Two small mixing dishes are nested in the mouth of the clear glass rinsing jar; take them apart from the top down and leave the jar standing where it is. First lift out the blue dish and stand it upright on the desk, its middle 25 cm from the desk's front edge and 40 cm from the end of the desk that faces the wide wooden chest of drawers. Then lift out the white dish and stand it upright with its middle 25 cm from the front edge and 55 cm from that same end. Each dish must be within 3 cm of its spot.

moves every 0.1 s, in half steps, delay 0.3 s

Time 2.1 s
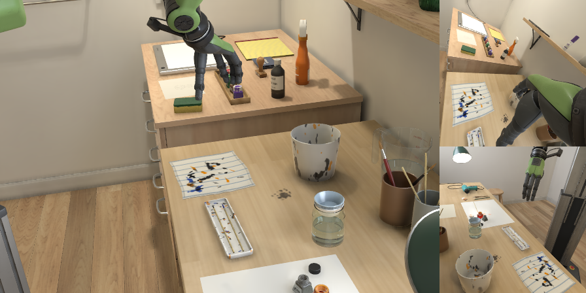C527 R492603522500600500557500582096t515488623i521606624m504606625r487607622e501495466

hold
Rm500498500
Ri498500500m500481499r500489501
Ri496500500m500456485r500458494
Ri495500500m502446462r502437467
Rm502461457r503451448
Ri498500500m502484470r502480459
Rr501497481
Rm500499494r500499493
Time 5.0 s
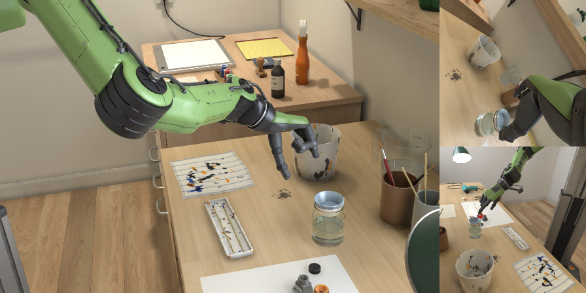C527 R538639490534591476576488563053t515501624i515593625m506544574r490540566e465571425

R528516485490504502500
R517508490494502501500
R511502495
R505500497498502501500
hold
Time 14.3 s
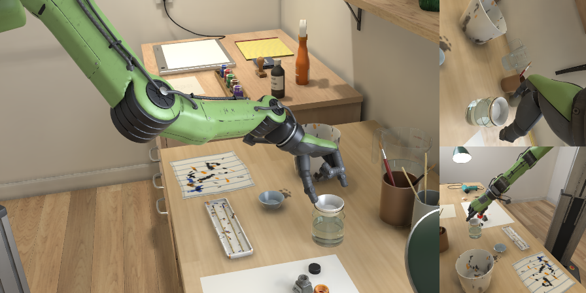C527 R550651483530587460580500560052t514501624i515592625m506543574r490540566e466581441

R500522500
R498516501500496500500
R498510501
hold
hold
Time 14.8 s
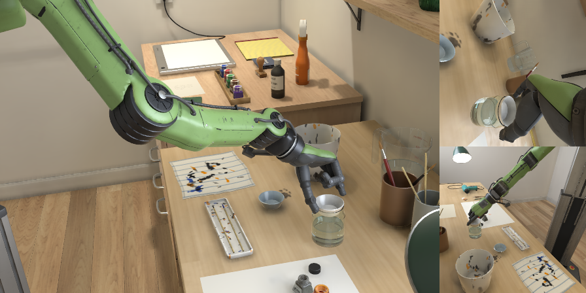C527 R550657484533587462575500566052t514501624i515592625m506543574r490540566e464583444

hold
Rt501506500i501495500
hold
Rt500506500i500495500
Rt500505500i500495500
Rt500505500i500494500
Rt500505500i500495500
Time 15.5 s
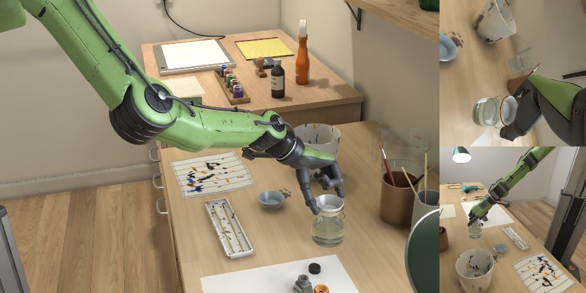C527 R550658484533587462575500566046t515505624i515589625m506543574r490540566e464583444

Rt500501500i500499500
Rt500505500i500495500m500500499
Rt500510500i500490500m500500497r500500497
Rt501512499i501488499
R500492500500502500500m500500497r500500497
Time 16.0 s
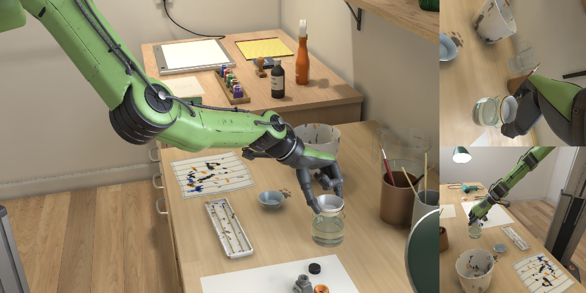C527 R550658484533587462575500566039t515509624i515584625m506543574r490540566e464583444

R500478500500506500500t500512499i501488499m500500497r500500497
R500466500500510500500m500500497
R501462502500512500500m500500497r500500497
R501470502500508500500
R501486502500504500500m500500497r500501497
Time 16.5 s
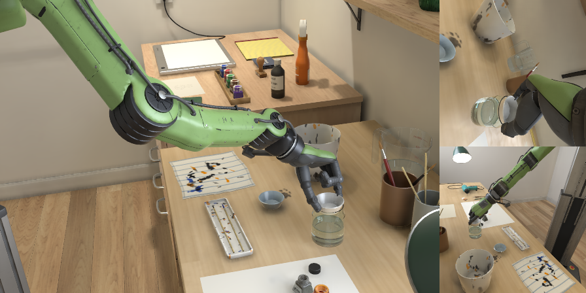C527 R550655483532587461577500564037t515511624i515582625m506544569r490540561e465582443

R500496500
Rm500500497
Rm500501498r500501499
R489500501500496500500
R470500501500490500500
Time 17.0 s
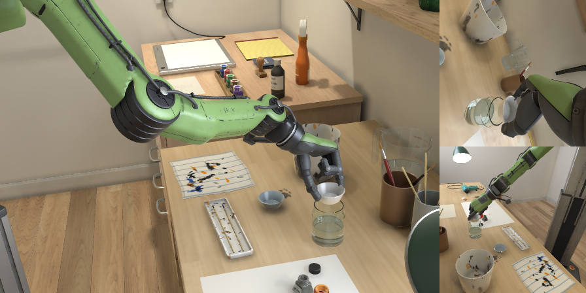C527 R550650484530587460580500560037t515511624i515582625m506544565r490541557e466581442

R449500499500480500500m500501499r500502499
R433500498500472500500
R429506500500468500500
R434516500500466500500
R445536499501468502500
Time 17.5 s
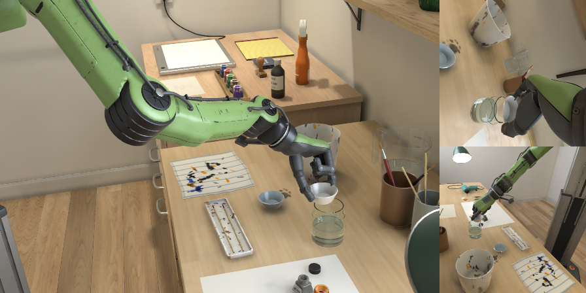C527 R545650484533586462576500565038t515511624i515582625m506545563r490542556e463580436

R457562498501472502500
R471578498500478500500
R487580500500488500500
R495572503500494500500
R499560503
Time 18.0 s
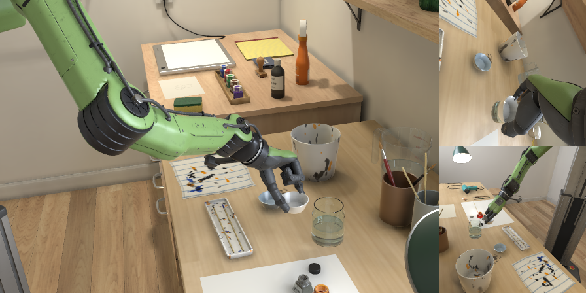C527 R530657484542587473554500584038t515511624i515582625m506545562r490544556e456579427

R498542501
R497528499
R499516498
hold
hold
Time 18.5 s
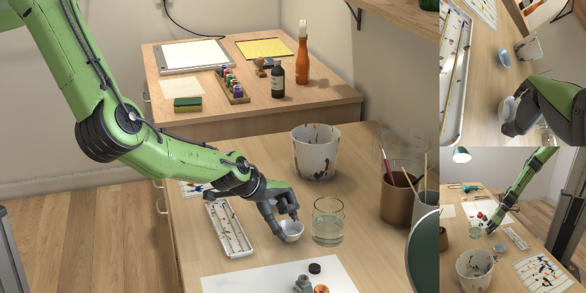C527 R528675484544587476549500587038t515511624i515582625m506545562r490544556e451588438

R498500501500500500500
hold
Rt500506500i500494500
Rt501500500i500499500
Rt500498500i500501500
Rt500497500i500503500
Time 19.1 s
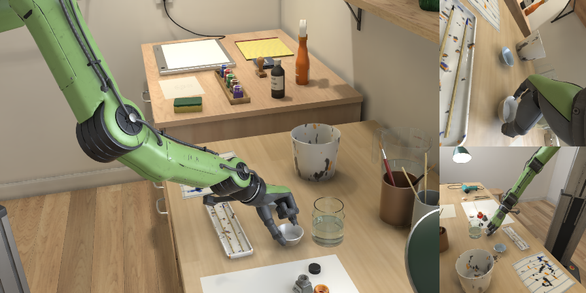C527 R528677484544587476548500587039t515510624i515583625m506545562r490544556e451589439

Rt500497500i500504500
Rt500493500i500508500m500499503r500499502
Rt500491500i500509500m500499506r500497506
Rr500497506
Rm500500506r500498506
Rm500500505r500500505
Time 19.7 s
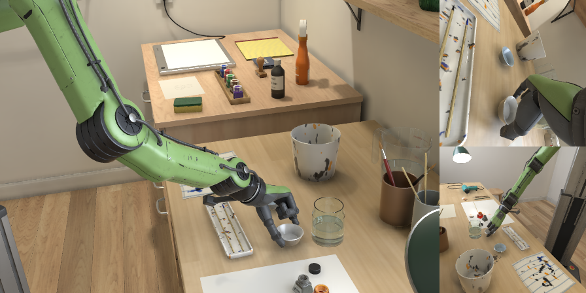C527 R528677484544587476549500587049t515504624i515590625m506545564r490543557e451589439

R500490500502498499500m500499505
R500472500501496497500r500500502
R499448498503494496500
R496426497503492496500
R490416498501490497500
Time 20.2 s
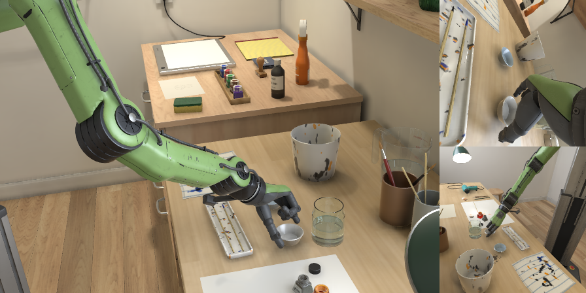C527 R528674484545586477547499588055t515498624i515594625m506543574r490541566e451588437

R486420498499490498500
R486434498500490500500
R486448498498492501500
R488466499
hold
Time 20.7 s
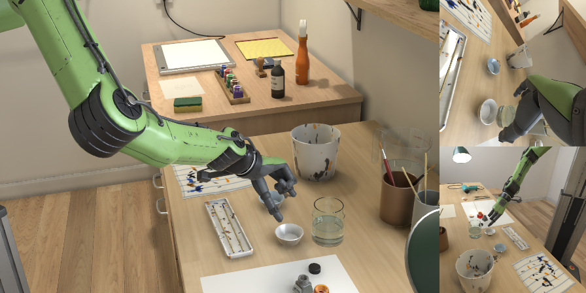C527 R526656484548586481541498591055t515498624i515594625m506543574r490540566e454578424

hold
R500498500500498500500
R500498500
hold
hold
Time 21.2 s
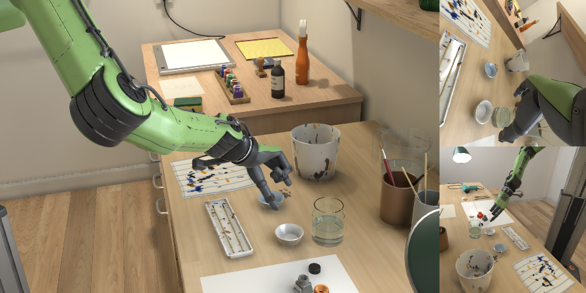C527 R525650483548586482538499593055t515498624i515594625m506543574r490540566e458570418

hold
hold
hold
hold
hold
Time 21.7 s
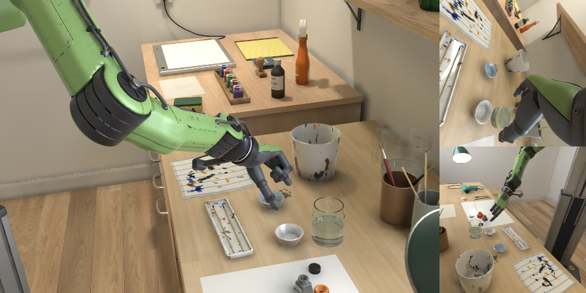C527 R525650483548586482538499593055t515498624i515594625m506543574r490540566e458570418

hold
hold
hold
hold
hold
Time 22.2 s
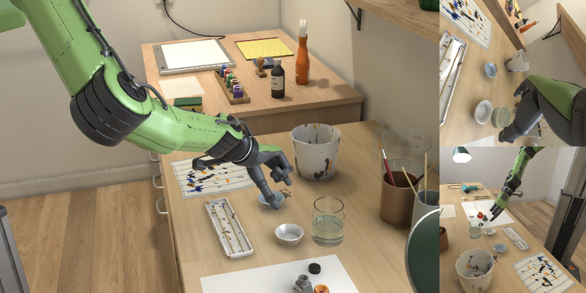C527 R525650483548586482538499593055t515498624i515594625m506543574r490540566e458570418

done
